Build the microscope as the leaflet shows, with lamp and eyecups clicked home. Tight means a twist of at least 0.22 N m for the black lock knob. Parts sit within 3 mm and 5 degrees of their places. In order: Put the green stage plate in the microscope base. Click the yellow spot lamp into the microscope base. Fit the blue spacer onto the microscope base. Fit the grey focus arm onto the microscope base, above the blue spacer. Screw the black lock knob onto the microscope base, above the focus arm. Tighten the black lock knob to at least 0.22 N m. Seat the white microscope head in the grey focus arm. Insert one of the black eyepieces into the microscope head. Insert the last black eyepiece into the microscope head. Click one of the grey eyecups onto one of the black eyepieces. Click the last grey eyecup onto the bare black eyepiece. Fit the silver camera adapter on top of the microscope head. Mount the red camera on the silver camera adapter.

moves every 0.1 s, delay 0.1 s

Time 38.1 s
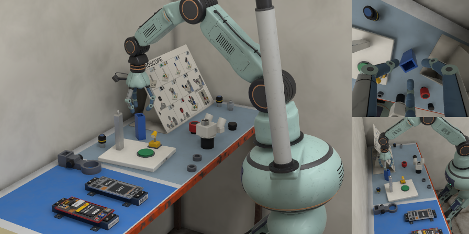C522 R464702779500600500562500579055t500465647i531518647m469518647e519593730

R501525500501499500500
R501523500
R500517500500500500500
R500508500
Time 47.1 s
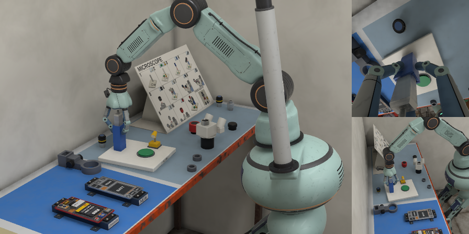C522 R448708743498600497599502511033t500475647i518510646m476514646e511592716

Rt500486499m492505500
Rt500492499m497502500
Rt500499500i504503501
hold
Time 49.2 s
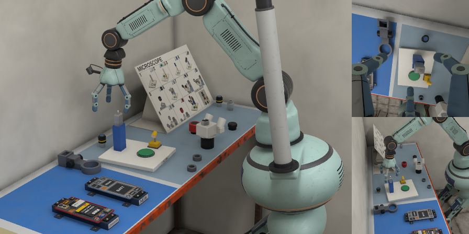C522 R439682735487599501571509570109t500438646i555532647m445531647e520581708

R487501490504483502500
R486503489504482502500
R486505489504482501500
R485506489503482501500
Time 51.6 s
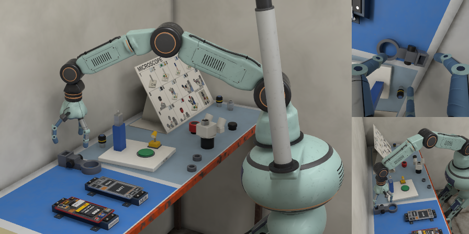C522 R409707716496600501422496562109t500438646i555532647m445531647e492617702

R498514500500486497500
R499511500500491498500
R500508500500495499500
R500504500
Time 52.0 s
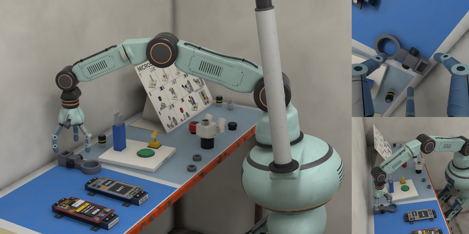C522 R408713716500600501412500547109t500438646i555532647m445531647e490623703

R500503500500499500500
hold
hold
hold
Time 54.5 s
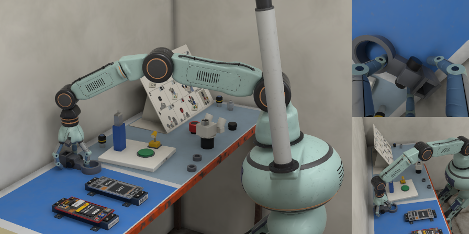C522 R407729715500600500410500544086t500442646i540523646m457524647e487634703

Ri496498500m504498500
Ri496498500m504498500
Ri496498500m504497500
Ri496498500m504497500
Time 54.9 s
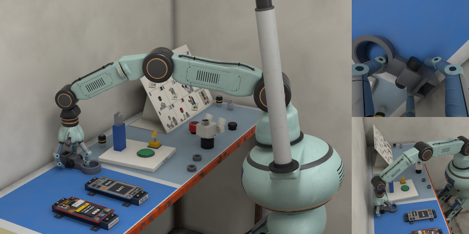C522 R407729715500600500410500544079t500442646i536520647m462522647e487634703

Ri496498500m504497500
Ri496498500m505498500
Ri496497500m505498500
Ri496497500m505498500
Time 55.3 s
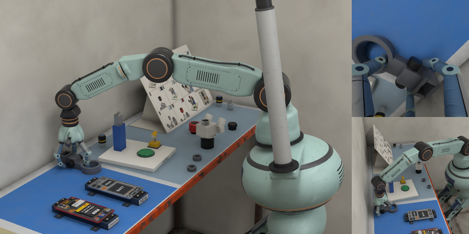C522 R407729715500600500410500544072t500442646i531518647m467519647e487634703

Ri496498500m501500500
Ri496498500
Rt500505500i496498499m505497499
Rt500515500i486492495m516491495
Rt500525497i475486487m528484488
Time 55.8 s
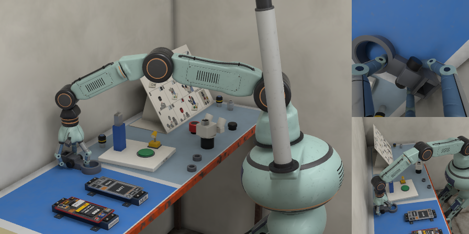C522 R407729715500600500410500545067t500444647i528516647m468518647e487634703

Rt500531494i467482480m535481481
Ri469483482m531484483
Rt500530493i469481482m531483483
hold
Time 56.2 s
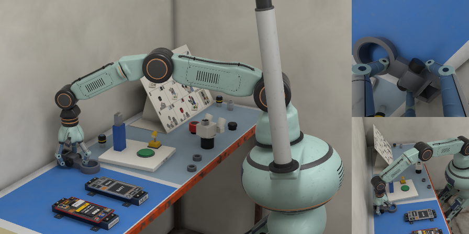C522 R407729715501600499410501544053t500451646i523514644m476514644e487635703

Rm530482483
hold
R500494500
R501485501
R506473503
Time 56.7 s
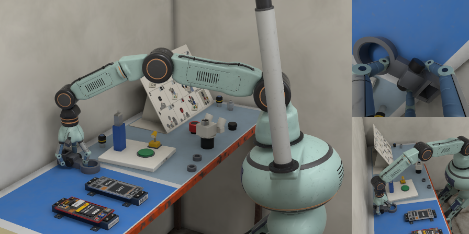C522 R407728715501600499410501544053t500451646i522514645m476513645e487632703

R514461506
R521454510
R526454512500499499500
R530455514
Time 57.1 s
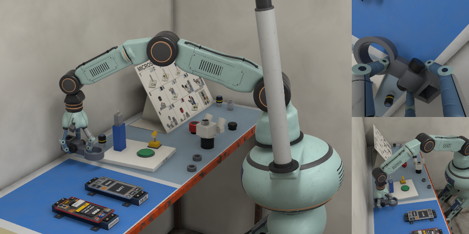C522 R414711719500600500410500544053t500451646i522514645m476513645e494612705

R532457515
R534458516
R536462517499499498500
R538465518
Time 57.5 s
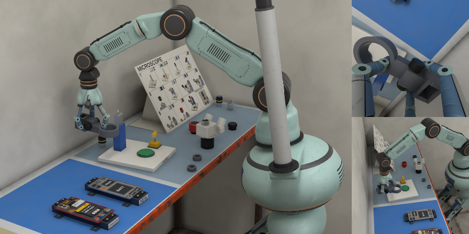C522 R428693725500600500410501543053t500451646i522514645m476513645e507594707

R540467519
R540474518500499498500
R541481519500499497500
R534491517i471480481
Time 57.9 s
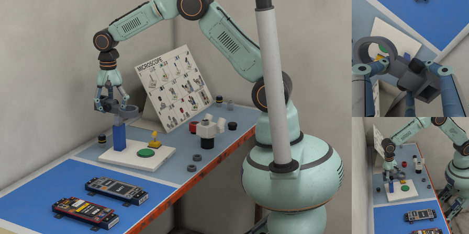C522 R446681733502600499409502542053t500451646i522514645m476513645e521581708

R525501513499500498500
R514509507
R505512503
R501510500
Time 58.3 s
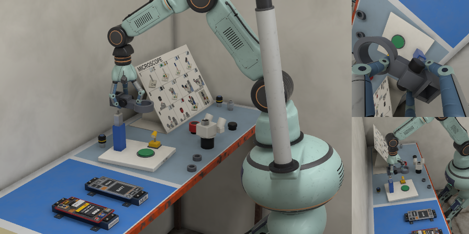C522 R456682738504600498409505542052t500451646i522513645m476513645e524579709

R500505500500500499500
R500501500
R500500500
hold
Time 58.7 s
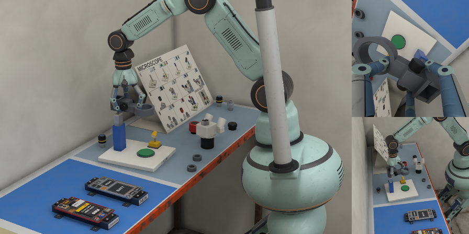C522 R456685738505600498409505542052t500451646i522513645m476513645e523580709

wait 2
R500500499
R499502498499500499500
R499503498499499498500
R499504498499499497500
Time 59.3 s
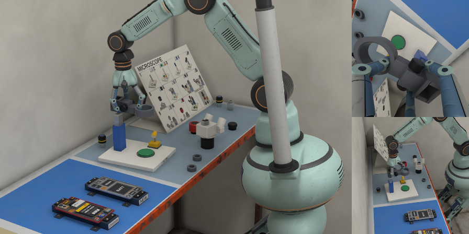C522 R455686737506600497409507542052t500451646i522513645m476513645e521581710

R499504498
R500504499
R500505500
R500505500
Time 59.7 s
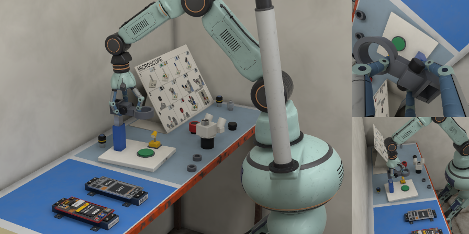C522 R455688737508600496409509541052t500451646i522513645m476513645e520582710

R500504500
R501504500
R501504500
R500505500
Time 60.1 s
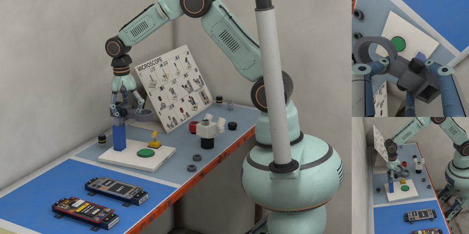C522 R455691737508600497409509541052t500451646i522513645m476513645e519583710

R500505500i471479481
R500504500
R500504500
R500504500
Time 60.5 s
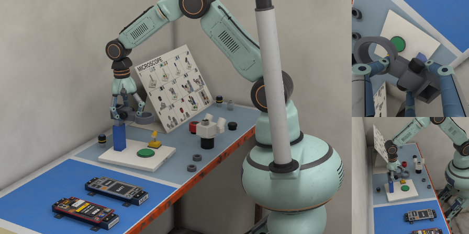C522 R455693737508600496409509541052t500451646i522513645m476513645e518584711

R500505499
R500505499
R500505500
R500505500500500500500
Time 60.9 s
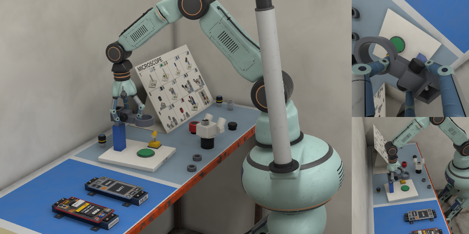C522 R455695737508600497409509541051t500451646i522513645m476511645e517585711

R500505500i471479481m529486484
R500504500
R500504499
R500505499
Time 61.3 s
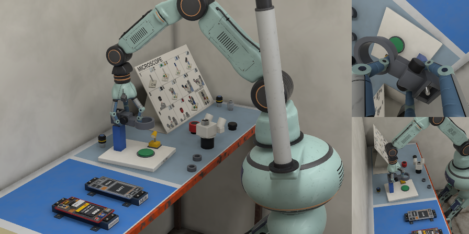C522 R455698737508600497409508541051t500451646i522513645m476511645e516586711

R501505500
R501505500i472478481
R500503499
hold
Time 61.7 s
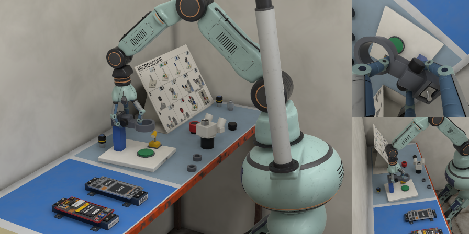C522 R455700737508600497409508541051t500451646i522511645m477512645e516586712

hold
hold
R500501500t500517498i483488492m517492493
Rt500502500i498498500m502499500
Rt500498500i502500500m499501500
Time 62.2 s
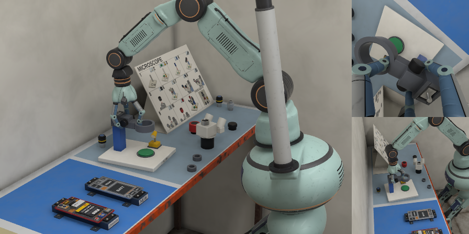C522 R455700737508600497409508541052t500450646i523513645m476511645e516586712

Rt500497500i503501500m497502500
Rt500492500i512506500m488508500
Rt500479500i532518500m470520501
Rt500483500i537522498m471519501
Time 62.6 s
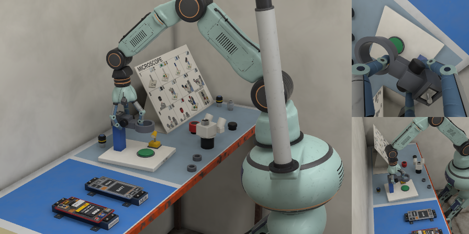C522 R455700737508600497409509541080t500439647i536520647m463519646e515587712

Rt500493500i522513499m482512500
Rt500504500i505504500m495504500
Rt500507500i497499501m500501500
hold
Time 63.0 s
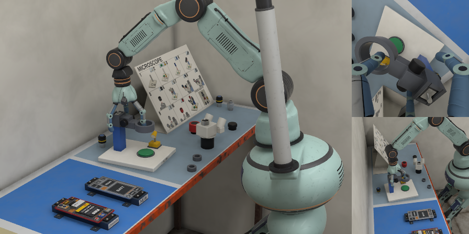C522 R455700737508600497409509541113t500435647i556533646m445531647e516587712

Rt500502500
Ri499499500
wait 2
R500490500
R501479500t500506500i494497500m505497500
R503469501501498501500t500512500i489494500m510494500
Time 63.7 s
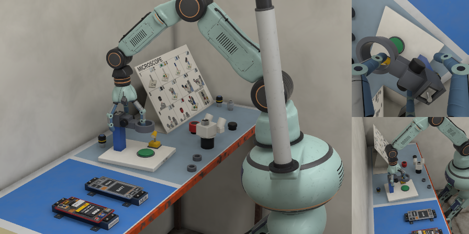C522 R455697737508600497409508541110t500437647i555531646m446531647e517585711

R506463504503496503500i489494500m510494500
R516465512504493504500t500507500i489494500m510494500
R526471519505489505500t500504500i489494500m510494500
R535481526505486505500t500504500i490494500m510494500
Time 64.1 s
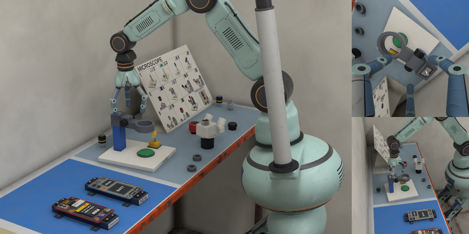C522 R460683741503600502406502533083t500449647i541524646m458524647e529575708

R541489530505485504500t500506500i490494500m511494500
R543496532505485503500t500511500i496497500m505498500
R545501532505484502500t500512500i496497500m505497500
R546505531505484501500t500501500i498499500
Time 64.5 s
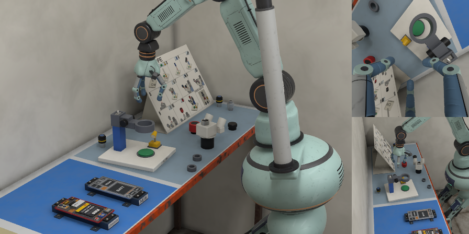C522 R481679755494599509401493508059t500460647i532518647m468519647e542568707

R546508531505485500500t500506498i488493497m513493497
R544511530504485499500t500505500i499499500m501499500
R544512529503485499500t500512498i489494497m511494496
R545514528502485499500t500502501i504503501m495503501
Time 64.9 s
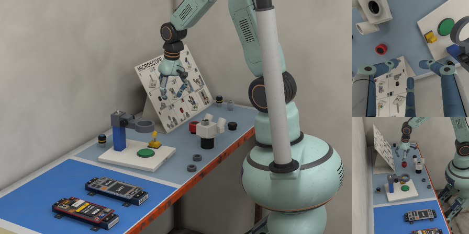C522 R498683767491599512401493487046t500466646i526515646m474515646e549566709

R546516528502485498500
R544517527502486498500
R544518527502485497500
R545520526502485497500t500499500
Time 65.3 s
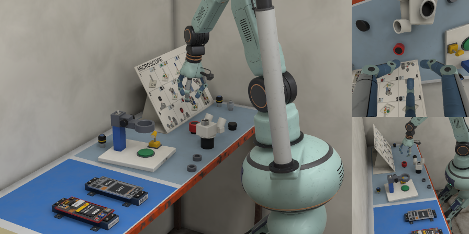C522 R518690779490599512407494465051t500467647i529517646m471517646e551567716

R543520524501485497500
R543522524500485496500
R544525524499485495500
R543527522498485495500
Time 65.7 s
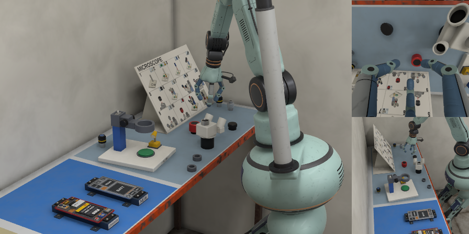C522 R537699790491599510417498445052t500466647i529517646m470517647e553572729

R541529521498484495500
R536531517497485495500
R529531514496487494500
R516524508497492495500
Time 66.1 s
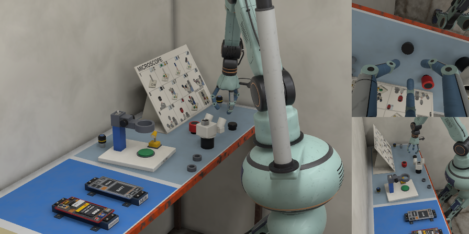C522 R555712798496600503431500427052t500466647i529517646m470517647e557581745

R506516503498496497500
R502509501
R500504501
R500501500500500500500
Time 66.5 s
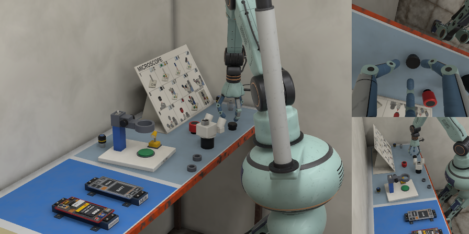C522 R558718799500600500436500423052t500466647i529517646m470517647e556585749

hold
hold
hold
R500504497
R501509495
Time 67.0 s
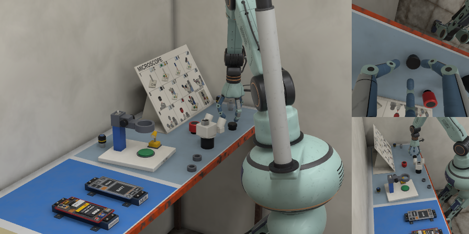C522 R558719799500600500436500423052t500466647i529517646m470517647e556585749

R501515494
R501519495500499499500
R501517497
R501512499500500500500
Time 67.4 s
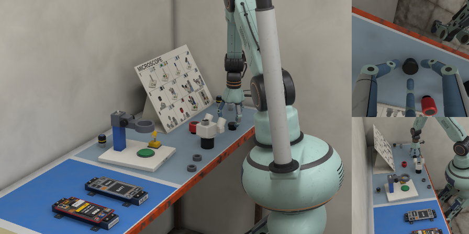C522 R558726797501600500437500423052t500466647i529517646m470517647e555589753

R500505500
hold
R500500500
Rt500505500i497498500m504497500
hold
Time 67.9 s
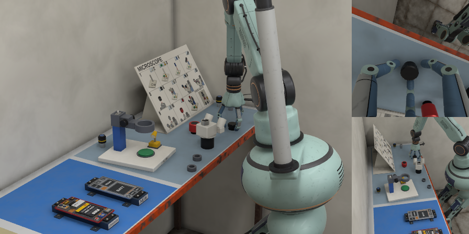C522 R558728797500600500436500423052t500466647i529517646m470517647e555590753

Rt500505500i496498500m504498500
Rt500505500i497498500m504498500
Rt500505500i497498500m504498500
Rt500505500i497498500m504498500
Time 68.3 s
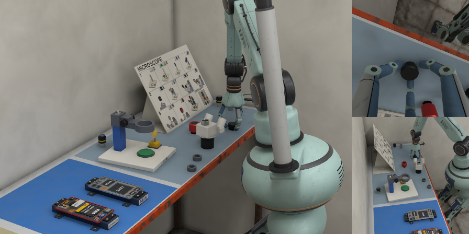C522 R558728797500600500436500423040t500473647i525515646m475514647e555589753

Rt500501500i497498501m501500500
Ri497498501
Ri496498500m499500500
Ri495497500
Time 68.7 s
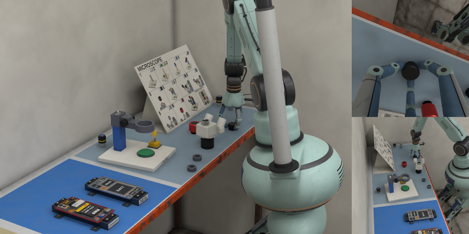C522 R558728797500600500436500423036t500475647i522513647m476514647e555589753

Rt500507498i492496497m508495497
Rt500512495i487493493m515491493
Rt500513495i487492493m517491493
Ri487492493
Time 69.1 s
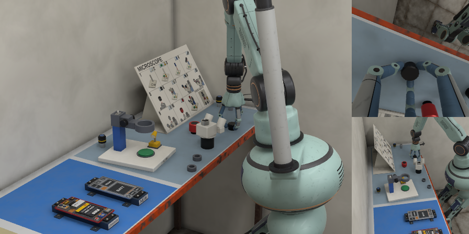C522 R558728797500600500436500423032t500476646i519512646m477513646e555590753

hold
hold
R499491500
R496482499501498501500
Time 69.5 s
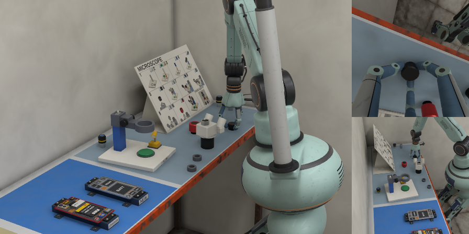C522 R558727797500600500436500423032t500476646i520511646m478513646e555589752

R486475496502493502500
R474471493503488503500
R464472489504485503500
R458473486504483502500
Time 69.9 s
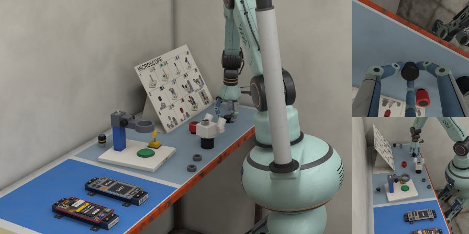C522 R550716795497600504447501415032t500476646i520511646m478513646e553580742

R456476484503482501500
R455478484502482501500
R454480482502482501500t500513494i484492492m517490492
R454480481502483501500t500515494i482490491m519489491
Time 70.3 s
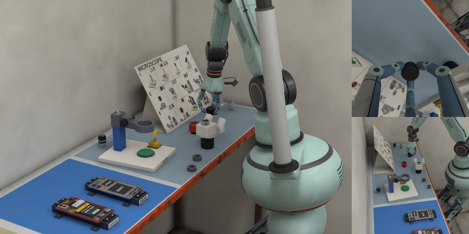C522 R530706788494600507472505404032t500476646i520511646m478513646e547574730

R455481481502483500500t500516493i481489490m521488490
R454481480502482500500t500513495i484491492m518490492
R454482478501482500500t500515493i482490490m520488490
R455483477501482500500t500516493i481489489
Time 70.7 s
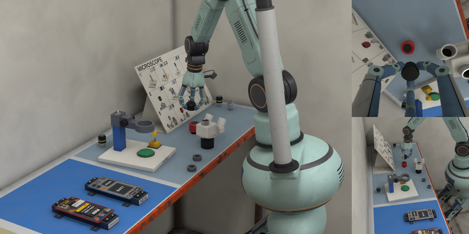C522 R510697779492599509498509400032t500477646i520511646m478513646e544571720

R455483477501482499500t500514494i482490491m519489491
R455483476501482499500t500512495i485492492m517490492
R455484476501483499500t500511496i487493494m515491494
R456485475500483499500t500513495i485492492m517490492
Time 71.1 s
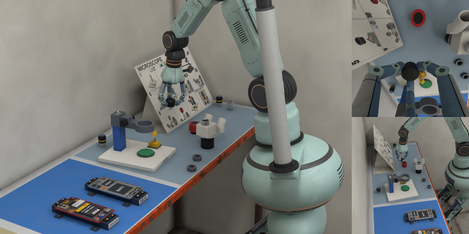C522 R490690769492599509525511404032t500477646i520511646m478513646e540571714

R456485474500482499500t500511496i486493494m515491494
R456485473500482498500t500512495i486492493m516491493
R457486472499483498500t500511496i487493494
R458487472499483498500t500512495i486492493
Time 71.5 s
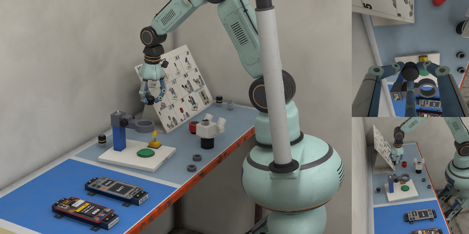C522 R471683758493600507551510414032t500477646i520511646m477513646e534573711

R458488471499483498500t500511495m515491493
R460491472498484498500t500512495m516491492
R466495474497485497500t500511496i487493494m515492493
R474499480497488497500t500513495i485492493m517490492
